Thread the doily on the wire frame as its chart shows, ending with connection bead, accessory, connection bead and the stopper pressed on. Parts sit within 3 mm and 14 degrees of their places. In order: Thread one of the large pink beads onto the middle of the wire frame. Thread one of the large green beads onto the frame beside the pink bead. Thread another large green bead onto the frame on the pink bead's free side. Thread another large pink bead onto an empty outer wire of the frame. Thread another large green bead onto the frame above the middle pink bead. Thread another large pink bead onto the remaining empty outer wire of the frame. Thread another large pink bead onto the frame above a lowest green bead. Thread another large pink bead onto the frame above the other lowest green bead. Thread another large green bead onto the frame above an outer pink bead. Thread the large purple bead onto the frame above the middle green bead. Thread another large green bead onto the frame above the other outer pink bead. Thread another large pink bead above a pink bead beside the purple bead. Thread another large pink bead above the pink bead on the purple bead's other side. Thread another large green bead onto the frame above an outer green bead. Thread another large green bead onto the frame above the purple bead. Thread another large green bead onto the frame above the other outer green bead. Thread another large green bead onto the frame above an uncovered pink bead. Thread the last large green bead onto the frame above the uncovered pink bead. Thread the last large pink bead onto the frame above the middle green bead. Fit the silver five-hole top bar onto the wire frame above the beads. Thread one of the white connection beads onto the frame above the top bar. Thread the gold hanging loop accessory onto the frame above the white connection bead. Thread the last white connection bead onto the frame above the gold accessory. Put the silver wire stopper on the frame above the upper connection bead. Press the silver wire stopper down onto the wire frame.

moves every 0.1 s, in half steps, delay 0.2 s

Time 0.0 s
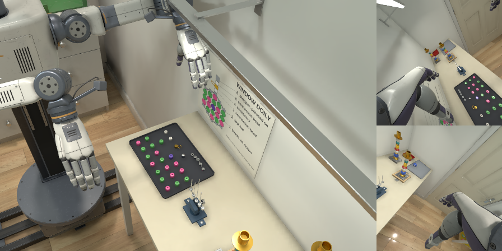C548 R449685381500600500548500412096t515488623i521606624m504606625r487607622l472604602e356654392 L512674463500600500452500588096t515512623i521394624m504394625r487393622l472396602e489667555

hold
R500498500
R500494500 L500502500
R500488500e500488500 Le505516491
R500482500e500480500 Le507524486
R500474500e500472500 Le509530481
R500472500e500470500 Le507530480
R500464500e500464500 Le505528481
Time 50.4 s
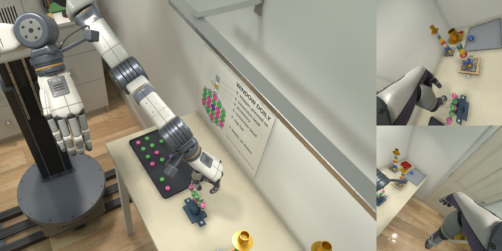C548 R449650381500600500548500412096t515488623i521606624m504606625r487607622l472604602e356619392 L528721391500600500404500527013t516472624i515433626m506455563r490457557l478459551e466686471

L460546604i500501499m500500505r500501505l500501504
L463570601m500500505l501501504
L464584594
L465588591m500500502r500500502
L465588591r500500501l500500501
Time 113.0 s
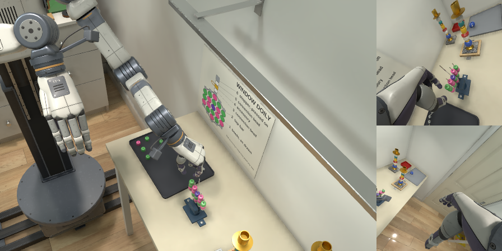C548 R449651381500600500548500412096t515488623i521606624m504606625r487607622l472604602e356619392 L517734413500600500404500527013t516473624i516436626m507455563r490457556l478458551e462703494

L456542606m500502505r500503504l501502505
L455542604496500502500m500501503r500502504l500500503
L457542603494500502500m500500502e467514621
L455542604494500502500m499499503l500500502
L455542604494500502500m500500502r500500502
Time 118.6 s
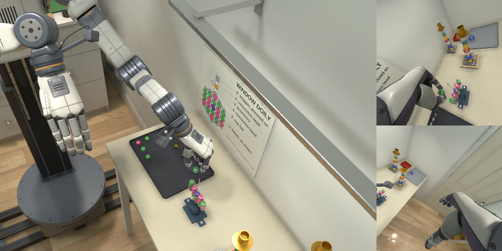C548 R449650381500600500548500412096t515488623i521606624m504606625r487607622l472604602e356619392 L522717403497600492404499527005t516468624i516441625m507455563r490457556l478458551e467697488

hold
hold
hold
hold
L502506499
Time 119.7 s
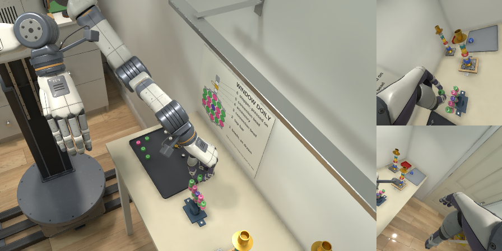C548 R449650381500600500548500412096t515488623i521606624m504606625r487607622l472604602e356619392 L524720398498600492404500527005t516468624i516441625m507455563r490457556l478458551e467693482

L500570500
L500558500
L500546500
L500524500
hold
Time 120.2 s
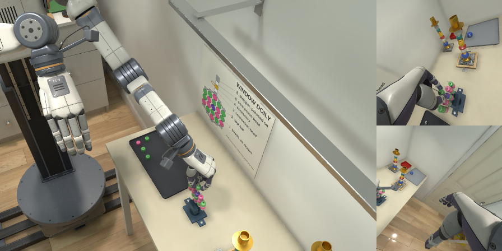C548 R449650381500600500548500412096t515488623i521606624m504606625r487607622l472604602e356619392 L524733398497600492404500527005t516468624i516441625m507455563r490457556l478458551e464696483

hold
hold
L500498500t500492498i501508498
L500496500t500497499i500503499
L500486500t500501500i500499500
L500474500t500503500i500497500
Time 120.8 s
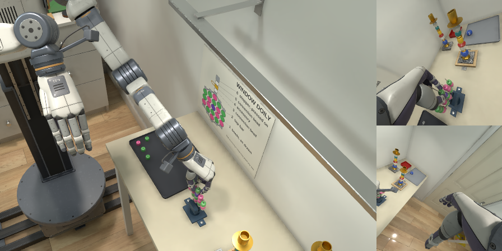C548 R449650381500600500548500412096t515488623i521606624m504606625r487607622l472604602e356619392 L524736398498600492404500527006t516468624i516441625m507455563r490457556l478458551e463697483

L500444500t501504500i500496500e516486502
L499418503t500503500
L490404513t500501500i500496500m500500502r500502502l500501501
L476416530m500501507r500502506l501502506
L459464550t499500500m500501505r500500505l500501504
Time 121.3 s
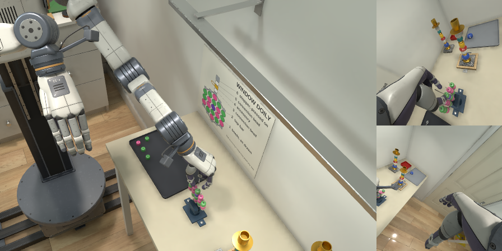C548 R449650381500600500548500412096t515488623i521606624m504606625r487607622l472604602e356619392 L524727398498600492404500527012t516472624i516437626m507455563r490457556l478458551e466695483

L445514569i499499500m499501507r500501503l500501503
L436554580503504501500m499500505r500500502l500500502
L435564582504508500500m500500505r500500502
L436566580504510500500r500500502
L436566580504510498500m500500502r500500502l500500502
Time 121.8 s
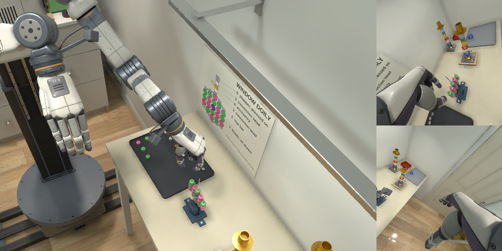C548 R449650381500600500548500412096t515488623i521606624m504606625r487607622l472604602e356619392 L515721410498600492404500528013t515473624i515433626m506457571r490459562l478460556e464702494

L435566578504510498500r500500502e471532600
L435566578506510498500r500500502
L437566577506508499500l501500501
L437566577506508499500r500501501
L437564577504510500500
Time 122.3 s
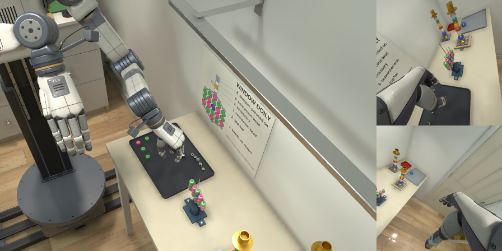C548 R449650381500600500548500412096t515488623i521606624m504606625r487607622l472604602e356619392 L498738430499600496407501536013t515473624i515433626m506457574r490459565l478460558e455712522

L435566578504510498500l500501501
L438568574504508498500
L444570568504506498500e463492577
L463562546
L479554527
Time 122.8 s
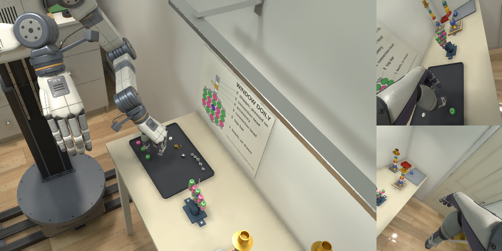C548 R449650381500600500548500412096t515488623i521606624m504606625r487607622l472604602e356619392 L484752446500600499409500542013t515473624i515433626m506457574r490460566l479461560e446713539

L492534508
hold
hold
L500500500
hold
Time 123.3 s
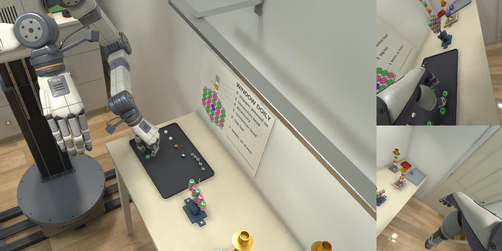C548 R449650381500600500548500412096t515488623i521606624m504606625r487607622l472604602e356619392 L479762453500600500410500543013t515473624i515433626m506457574r490460566l478461560e442712546

L500510500
L502526499
L501536502
L500532500
L500522500
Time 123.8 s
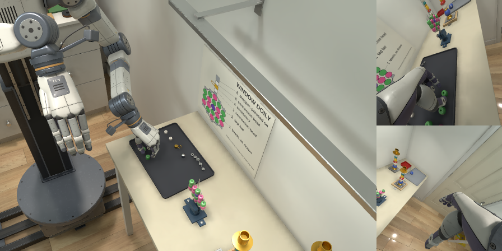C548 R449650381500600500548500412096t515488623i521606624m504606625r487607622l472604602e356619392 L479765453500600500410500543013t515473624i515433626m506457574r490460566l478461560e441713546

L500510500
hold
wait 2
Lt500496500i501506500
hold
Lt500496500i501506500
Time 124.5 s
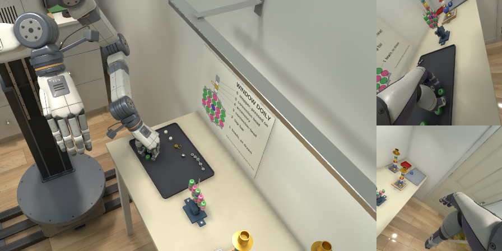C548 R449650381500600500548500412096t515488623i521606624m504606625r487607622l472604602e356619392 L479769453500600500410500543013t515473624i515433626m506457574r490460566l478461560e440713546

Lt500496500i500506500
Lt500501500i500502499
Lt500496499i500506498m500500499l500500499
Lt501491497i502509496m500500497r500500497l501500497
Lt501488497i501510497
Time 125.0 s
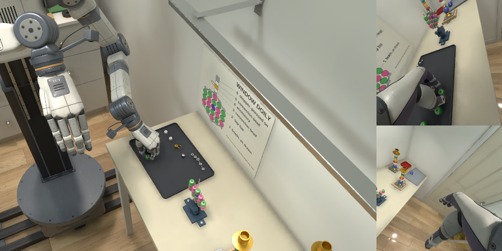C548 R449650381500600500548500412096t515488623i521606624m504606625r487607622l472604602e356619392 L479769453500600500410500543007t515469625i516440626m506456574r490460566l478461560e440713546

Lt501488497m500500497r500500497l501499497
L500498500i501510497m500500497r500500497l501499497
L502492499m500500497r500500497
L505468496i502511496m500500497r500500497l500500498
L508442488m500500497r500500497l500500498
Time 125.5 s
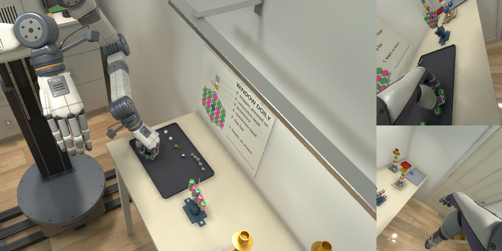C548 R449650381500600500548500412096t515488623i521606624m504606625r487607622l472604602e356619392 L479769453500600500410500543005t515468624i516441625m506456570r490460562l479460556e440713546

L523420468
L539414448500498500500m500500497r500499498l500499498e545500443
L551414432501494502500e550500420
L555420426501492502500m500500497e549498407
L556422424500492500500m500499498r499499499l500499499
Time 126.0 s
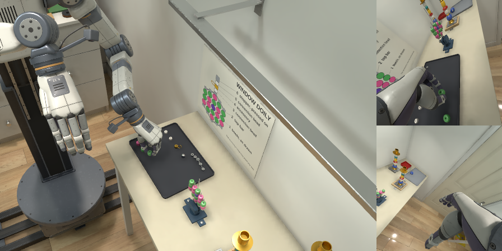C548 R449650381500600500548500412096t515488623i521606624m504606625r487607622l472604602e356619392 L483756448500600500410500543005t515468624i516441625m506456566r491460558l479460553e445713541

L557422425500492500500
L557420425500492500500
L559420425500492500500m500500499r500499499
L556422424500492500500
L556424424499492498500
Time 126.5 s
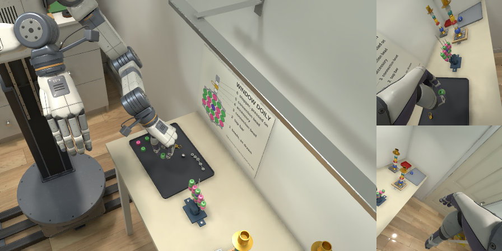C548 R449650381500600500548500412096t515488623i521606624m504606625r487607622l472604602e356619392 L496737431500600500407500537006t515468624i516441625m507455563r490459557l478459551e456711519

L558430423499492498500
L561438419499492498500
L567452412500492500500
L571466406500492500500
L574484403
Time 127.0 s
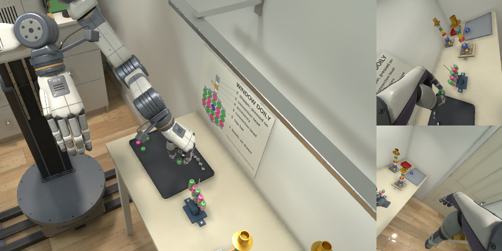C548 R449650381500600500548500412096t515488623i521606624m504606625r487607622l472604602e356619392 L510720413500600500405500531005t515468624i516441625m507455562r490458556l478459551e464702495

L570500409
L556536428
L537568454
L517582479
L507570495
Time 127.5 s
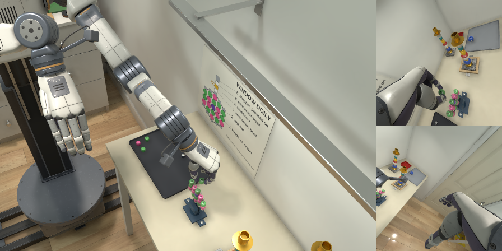C548 R449650381500600500548500412096t515488623i521606624m504606625r487607622l472604602e356619392 L527717392499600501404499527005t515468624i516441625m507455562r490458556l478459551e467685472

L501544502
L499520503
hold
hold
Li501510497r500499499
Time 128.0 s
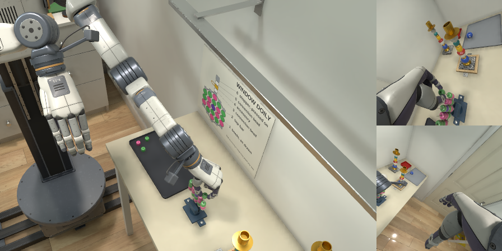C548 R449650381500600500548500412096t515488623i521606624m504606625r487607622l472604602e356619392 L529730390500600500404500527005t515468624i516441625m507455562r490458556l478459551e465685469

L500504500
L500508500
L500514500
L500520500
L500526500
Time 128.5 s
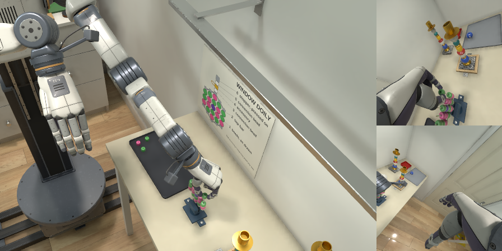C548 R449650381500600500548500412096t515488623i521606624m504606625r487607622l472604602e356619392 L529731390500600500404500527005t515468624i516441625m507455562r490457556l478459551e465685470

L500528500
L500522500
hold
hold
hold
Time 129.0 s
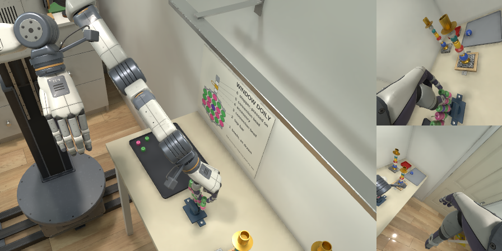C548 R449650381500600500548500412096t515488623i521606624m504606625r487607622l472604602e356619392 L529736390500600500404500527005t515468624i516441625m507455562r490457556l478459551e464686469

L500498500t501492498i501508498
L500496500t500497499i500503499
L502486499t500501500i500499500
L502474499t500503500i500497500
L500442500t500505500i499495500
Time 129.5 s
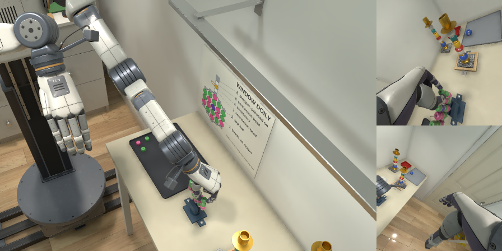C548 R449650381500600500548500412096t515488623i521606624m504606625r487607622l472604602e356619392 L529736390500600500404500527006t515469624i515440626m507455562r490457556l478459551e464686469

L497414503e519490509
L491396515t500501500i500497500m500500502r500502502l500501502
L480402535m500501507r500502506l500502505
L464444563i500499500m500501505r500501505l500501504
L448492588m500503505r500501503
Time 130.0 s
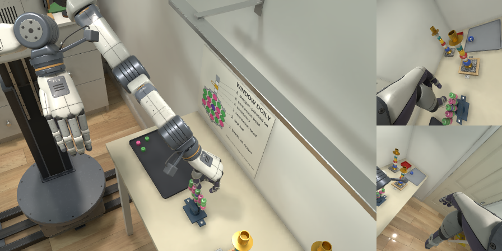C548 R449650381500600500548500412096t515488623i521606624m504606625r487607622l472604602e356619392 L528719391500600500404500527013t515473624i515434626m507455564r490459557l478459552e467685471

L440534600501498502500m500502504r500499504l500500502
L439548602501496502500
L442556599501492502500m500500502r500499503
L443556596502490499500m500499502r500500502l501500502
L442558597503488501500e468548599
